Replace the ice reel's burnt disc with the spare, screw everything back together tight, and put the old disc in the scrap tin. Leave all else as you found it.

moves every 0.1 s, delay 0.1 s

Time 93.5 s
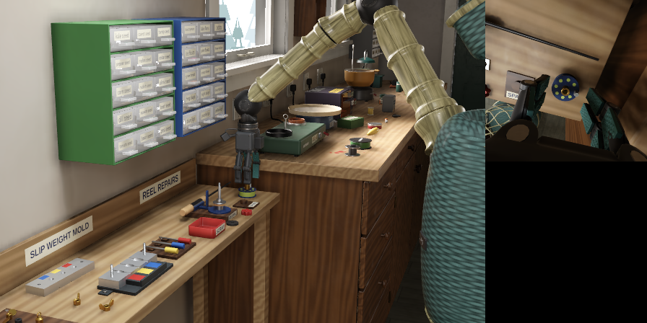C513 R504637762500600500535500594067e593504732

hold
R500500499
hold
hold
hold
R500499499
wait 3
R500506499
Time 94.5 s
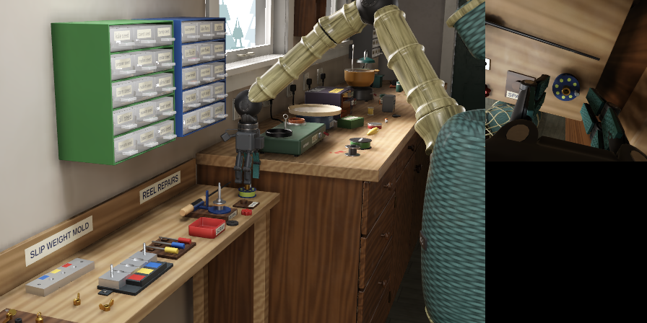C513 R504637762500600500535500594067e593503732

R500514499
R500519499
R500520499
R500517500
R500514500
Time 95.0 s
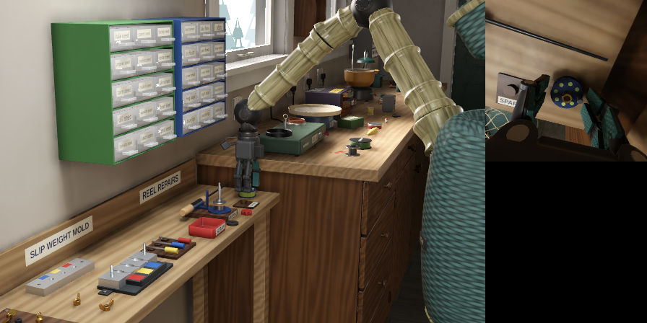C513 R504645762500600500535500594067e588507733

R500507499
hold
hold
hold
R500500500500500500460
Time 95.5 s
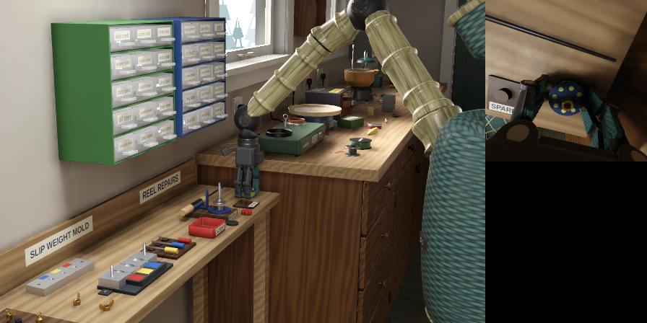C513 R504648762500600500535500594067e587508734

R500500500500500500460
R500499500500500500460
R500499499500500500460
R500498499500500500490
R501493500500500500490
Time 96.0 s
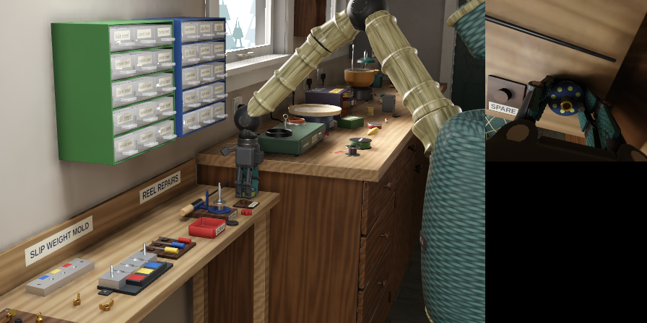C513 R504648762500600500535500594054e587508734

R500486500500500500490
R499480497
R498477494e509491493
R495475486e507489489
R491474476e504487484
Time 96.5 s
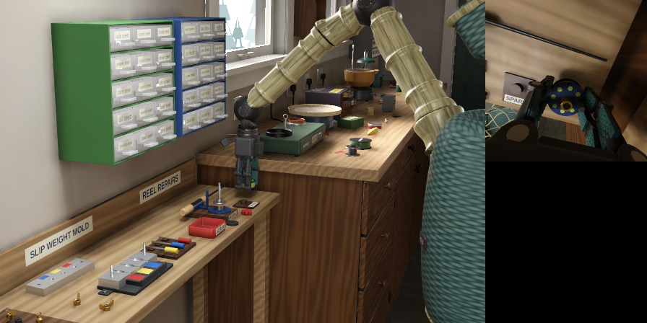C513 R502638759499600500535501594054e591503730

R488475466e499486478
R486477460e496486476
R485479458e494487476
R484482457e493489476
R483485456e492492476
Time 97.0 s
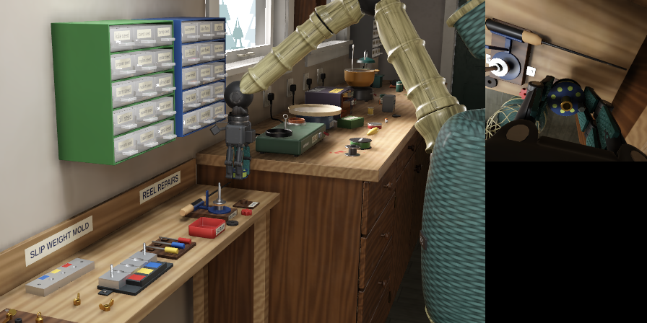C513 R495626738500600500535500594054e589496716

R483486456e491493476
R483488456e490493477
R484491457e489495478
R486495462e490497481
R489497470e491498485
